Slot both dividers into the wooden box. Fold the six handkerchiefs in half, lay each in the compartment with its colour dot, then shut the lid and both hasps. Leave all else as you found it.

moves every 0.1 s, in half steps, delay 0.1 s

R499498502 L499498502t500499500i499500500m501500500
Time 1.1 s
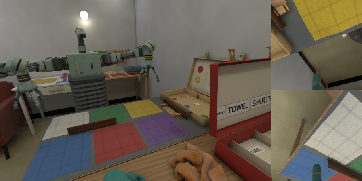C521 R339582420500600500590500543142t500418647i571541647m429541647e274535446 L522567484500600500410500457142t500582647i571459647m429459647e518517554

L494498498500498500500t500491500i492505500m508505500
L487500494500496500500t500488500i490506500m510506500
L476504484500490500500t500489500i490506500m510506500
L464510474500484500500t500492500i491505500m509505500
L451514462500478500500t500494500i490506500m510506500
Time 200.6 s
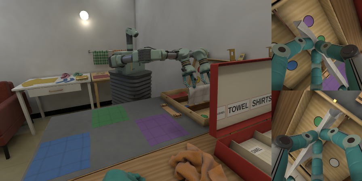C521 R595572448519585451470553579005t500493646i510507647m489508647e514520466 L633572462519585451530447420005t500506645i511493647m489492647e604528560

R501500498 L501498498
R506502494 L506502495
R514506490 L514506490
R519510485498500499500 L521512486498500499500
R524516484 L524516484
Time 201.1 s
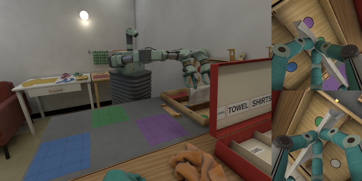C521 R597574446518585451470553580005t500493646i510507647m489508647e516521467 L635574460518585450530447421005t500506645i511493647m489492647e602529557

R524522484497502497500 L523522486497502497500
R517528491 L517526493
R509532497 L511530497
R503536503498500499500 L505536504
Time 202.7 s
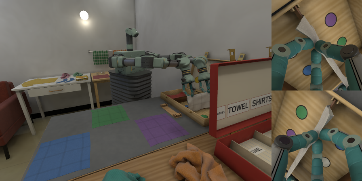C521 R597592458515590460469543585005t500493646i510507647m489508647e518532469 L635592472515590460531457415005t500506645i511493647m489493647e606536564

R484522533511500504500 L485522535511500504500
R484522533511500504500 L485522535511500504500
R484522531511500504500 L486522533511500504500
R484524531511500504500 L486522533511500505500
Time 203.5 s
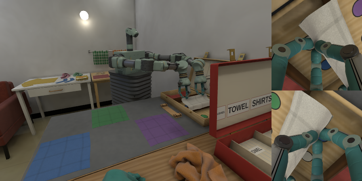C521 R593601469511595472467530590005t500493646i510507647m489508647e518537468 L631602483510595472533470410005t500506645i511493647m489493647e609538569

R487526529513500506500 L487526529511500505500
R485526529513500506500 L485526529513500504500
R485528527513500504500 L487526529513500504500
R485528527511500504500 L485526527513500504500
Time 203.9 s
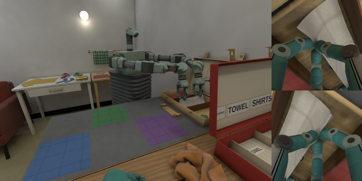C521 R591606474508597478466523591005t500493646i510507647m489508647e518540469 L629606488508597478533477409005t500506645i511493647m489493647e609539570

R486528525511500504500 L487528527513500504500
R486526525511500504500 L488526526511500504500
R489522522511500504500 L489522522511500504500
R491516516510500503500 L491516516
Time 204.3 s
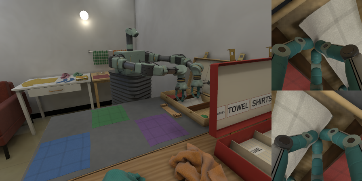C521 R589611478506599485466516593005t500493646i510507647m489508647e518544469 L627611492506599485534484407005t500506645i511493647m489493647e609540569

R492512512 L492510512506500502500
hold
L496500505
hold
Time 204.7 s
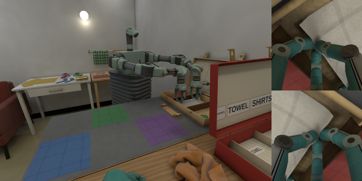C521 R589614481505599488466513593005t500493646i510507647m489508647e518546469 L626614495504599489534488407005t500506645i511493647m489493647e609541569

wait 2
Lt500511502
Lt500509499
Lt500510499
Lt500512500
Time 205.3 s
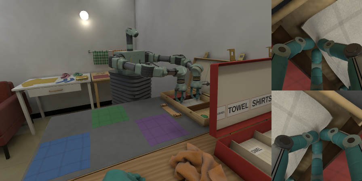C521 R588614480505599488466513593004t500495645i510507647m489507647e518546469 L626614495505599489534488407009t500513646i511493647m490494647e609541569

Lt500516502
Lt500517502
Lt500516501
hold
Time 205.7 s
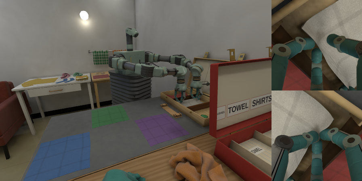C521 R588614480505599488466513593004t500495645i510507647m489507647e518546469 L626614495505599489534488407019t500529646i510494647m490494647e609541569

hold
hold
hold
Rt500489502
Rt500491499
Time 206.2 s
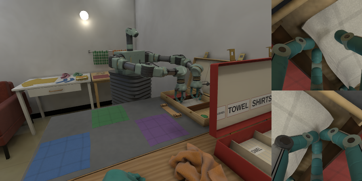C521 R588613480505599488466513593005t500494645i510507647m489507647e518546469 L626614495505599489534488407026t500540647i510494647m490494647e609541569

Rt500490499
Rt500487500
Rt500484502
Rt500483502
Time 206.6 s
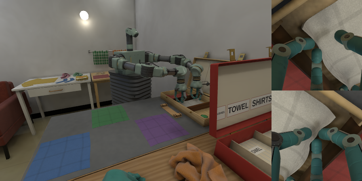C521 R588613480505599488466513593016t500476646i511506647m489506647e518546469 L626614495505599489534488407026t500540647i510494647m490494647e609541569

Rt500484501
hold
hold
hold
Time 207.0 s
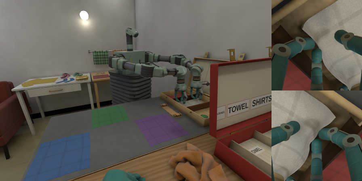C521 R588613480505599488466513593026t500461647i511506647m489506647e518546469 L626614495505599489534488407026t500540647i510494647m490494647e609541569

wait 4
R496498499
hold
hold
R496492501 L498490501
R496484501 L498484501
R496470501 L498470501
R496460501 L496462501
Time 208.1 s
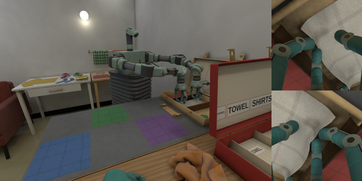C521 R588612480505599488466513593027t500460647i511506647m489506647e518546469 L626612495505599489534488407026t500540647i510494647m490494647e609541570

R496450501502500501500 L496450499
R496446499 L496446499502500501500
R495442496 L495442496
R492442493502500501500 L492442493504500501500
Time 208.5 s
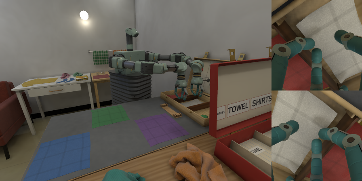C521 R588604480504599489466512593027t500460647i511506647m489506647e518541468 L626605494504599489534488407026t500540647i510494647m490494647e609536570

R489442488504500501500 L486442490
R486444485 L484442485504500501500
R484448483504500501500 L484446485
R482454484 L484454485
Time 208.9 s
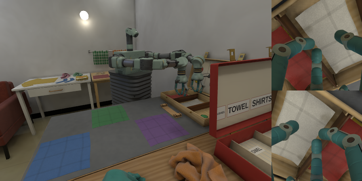C521 R586594478504600491466510593027t500460647i511506647m489506647e516533466 L624594492503600491534490407026t500540647i510494647m490494647e608529567

R485464487502500501500 L485464487502500501500
R488476490 L488474490
R494486494
hold
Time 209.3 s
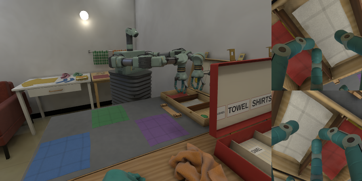C521 R585590476503600492466509593027t500460647i511506647m489506647e514530464 L623590490503600492534491406026t500540647i510494647m490494647e606526565

hold
hold
hold
B499497492
B497491477
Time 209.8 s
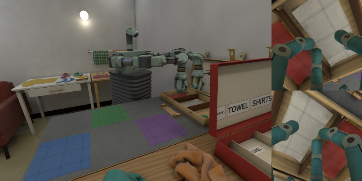C521 R584589475503600491466509594027t500460647i511506647m489506647e513530464 L622589489503600492534491406026t500540647i510494647m490494647e606526563

B495485460
B493479447
B491474436
R494496500 B490472428
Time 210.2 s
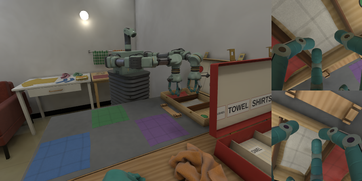C521 R566589461502600491477509597027t500460647i511506647m489506647e497530458 L605589470502600491523491403026t500540647i510494647m490494647e599526549

L497496503 B489471425
B490472427
B491474433
B492478442
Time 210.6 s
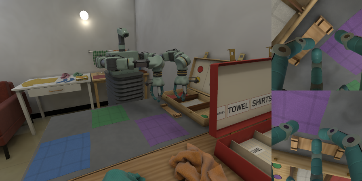C521 R524589439501600491500509600027t500460647i511506647m489506647e454530452 L565589439500600491500491400026t500540647i510494647m490494647e575526515

B494483455
B496489471
B499494488
B500493498
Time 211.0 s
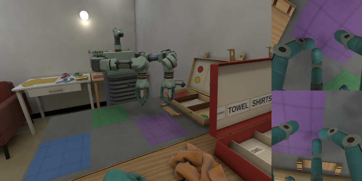C521 R506589433500600491509509599027t500460647i511506647m489506647e438530453 L547589429500600492491492401026t500540647i510494647m490494647e564526504

B502486500
B503475499
B504465498
B504455497
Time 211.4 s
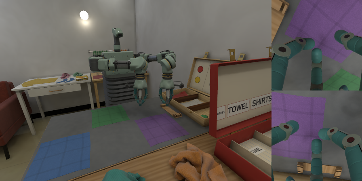C521 R500589429499600491509509599027t500460647i511506647m489506647e429530449 L540590426499600491491491401026t500540647i510494647m490494647e556526499

B505447495
B506440495
B506435495
B506431495
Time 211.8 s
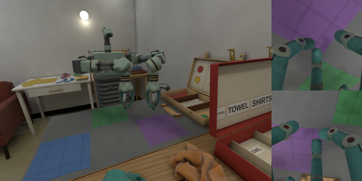C521 R479589420499600491510509599027t500460647i511506647m489506647e413530442 L519589416499600491489491401026t500540647i510494647m490494647e540526491

B507428495
B507427495
B507428494
B506430494
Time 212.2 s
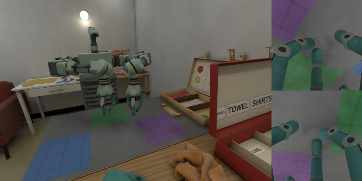C521 R450589407499600491512509599027t500460647i511506647m489506647e385530430 L491589402499600491488491401026t500540647i510494647m490494647e513526477

B506434495
B506439496
B505446496
B504454496
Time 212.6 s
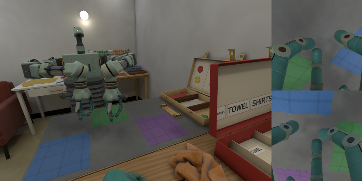C521 R424589395499600491513509599027t500460647i511506647m489506647e359530419 L464589390499600491487491401026t500540647i510494647m490494647e487526465

B504463497
B503472498
B502483499
hold
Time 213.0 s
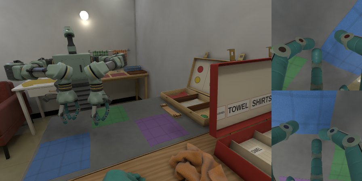C521 R409589389499600491514509599027t500460647i511506647m489506647e343530413 L450589384499600492486492401026t500540647i510494647m490494647e472526458

hold
hold
hold
hold
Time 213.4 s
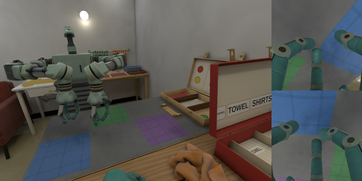C521 R410589389499600491514509599027t500460647i511506647m489506647e342530412 L450589384499600491486491401026t500540647i510494647m490494647e470526457

hold
R490500497500498500500 L491500501500498500500
R486504491502494501500 L487504500502494501500
R477512480502488501500 L478512497502488501500
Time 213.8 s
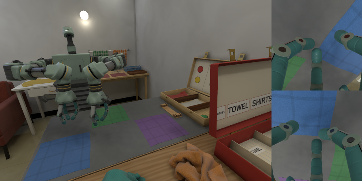C521 R409589389499600491513509599027t500460647i511506647m489506647e341530412 L449589383499600491486491401026t500540647i510494647m490494647e470526457

R466518469504482499500 L467518492504482499500
R457526457504478499500 L457526489504476499500
R450530451506474500500 L450530487506474500500
R447534448506472500500 L447534488506472500500
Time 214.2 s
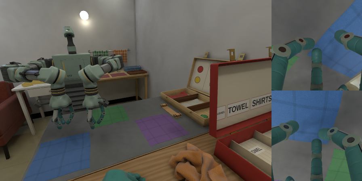C521 R404593383500600493503507600027t500460647i511506647m489506647e338531411 L444593382500600494497494400026t500540647i510494647m490494647e466528454

R449534449506472502500 L445534487506472500500
R449536449504472501500 L445536489504472499500
R451536449504472501500 L445538489504472501500
R449540447504472499500 L441540488504474501500
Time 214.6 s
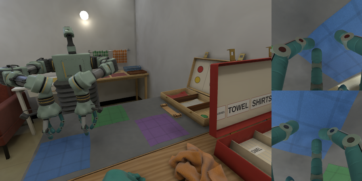C521 R395600374500600497486503599027t500460647i511506647m489506647e334535410 L435600379500600498514498401026t500540647i510494647m490494647e457532449

R449544447506474500500 L440542486506474502500
R454548452506476500500 L443546487506474500500
R463550464504476501500 L455550490504476499500
R479554479 L471554498502484501500
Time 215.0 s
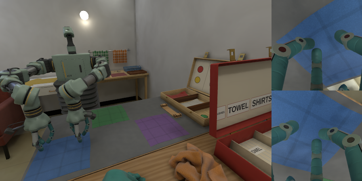C521 R387608365500600501471499596027t500460647i511506647m489506647e333539410 L425608376500600501530501404026t500540647i510494647m490494647e445538444

R492552493 L489554503500492500500
R499544502500498500500 L498546506
R499534504 L500534506
R499522504 L501522504
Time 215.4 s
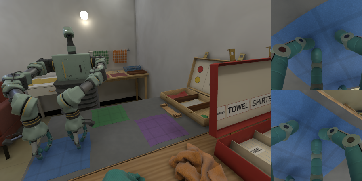C521 R385617362500600502465498594027t500460647i511506647m489506647e335545411 L423617376500600502535502406026t500540647i510494647m490494647e438545443

R498516506 L501514504
R499510504 L501510504
R499508504 L498508506
R499504504
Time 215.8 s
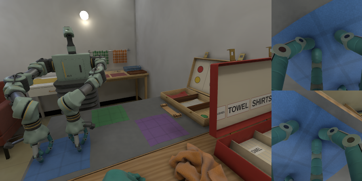C521 R385620362500600502465498594027t500460647i511506647m489506647e336547412 L423620376500600502535502406026t500540647i510494647m490494647e437547443

hold
L500502506
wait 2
Lt500487500
hold
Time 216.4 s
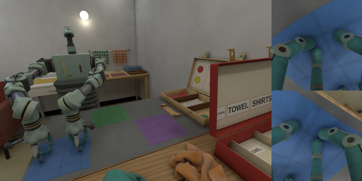C521 R385620362500600502465499594026t500461646i510506647m489506647e336548412 L423620376500600501535501406026t500539647i510494647m490494647e436548443

hold
hold
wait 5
Rt500513500
hold
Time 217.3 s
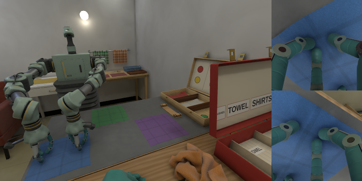C521 R385620362500600502465499594026t500461646i510506647m490506647e336548412 L423620375500600501535501406019t500528647i510494647m490494647e436547443

hold
R498504508
hold
hold
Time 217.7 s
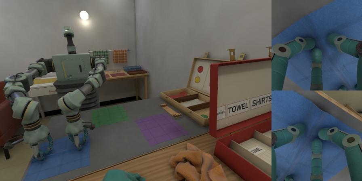C521 R385620362500600501465499594019t500472647i510506647m490506647e336548412 L423620375500600501535501406018t500528647i510494647m490494647e437547443

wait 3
Lt500487500
hold
L497502510
hold
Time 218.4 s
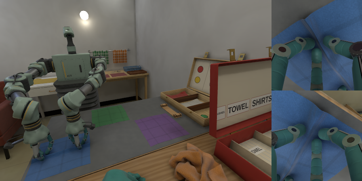C521 R385620362500600501465499594018t500472647i510506647m490506647e336548412 L423620375500600501535501406011t500517647i510494647m490494647e437547443

hold
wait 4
Rt500512500
hold
hold
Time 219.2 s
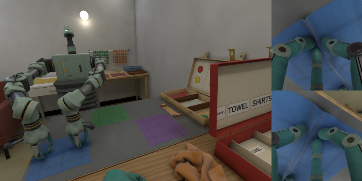C521 R385620362500600501465499594015t500477647i510506647m490506647e336548412 L423620375500600501535501406010t500516647i510494647m490494647e437547443

hold
hold
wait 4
Lt500487497
hold
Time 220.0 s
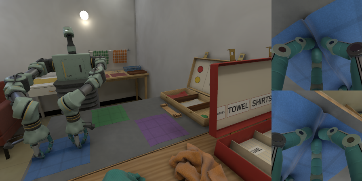C521 R385620362500600501465499594011t500483647i510506647m490506647e336548412 L423621375500600501535501406009t500513646i510494647m490494647e437547443

Lt500489497
hold
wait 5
Rt500514497
hold
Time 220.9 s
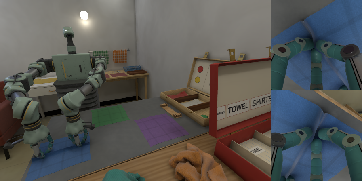C521 R385620362500600501465499594011t500483647i510506647m490506647e336548412 L423621376500600502535502406004t500507646i510493646m490494646e436547443

hold
hold
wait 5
R498498508 L500496506
R498492506 L500490506
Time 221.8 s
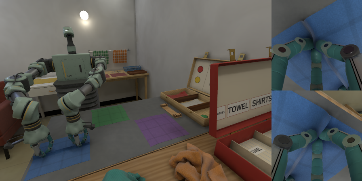C521 R385620362500600501465499594006t500492646i510507647m490507647e336548412 L423621376500600502535502406004t500507646i510493646m490494646e436547443

R498482506 L500480506
R499470504 L501468504
R499458504498500499500 L500458506
R499452504 L500450506498500499500
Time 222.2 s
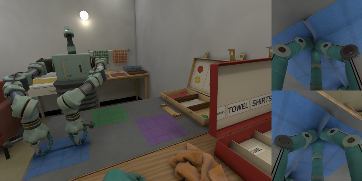C521 R385618362500600502465498594006t500493646i510507647m490508647e336546411 L422618375500600502534502406004t500506645i510493647m490493647e437546443

R497448503496500499500 L500450508496500499500
R497450503496500499500 L500448506494500498500
R497448503494500498500 L500450508
R498450506 L502448507496500499500
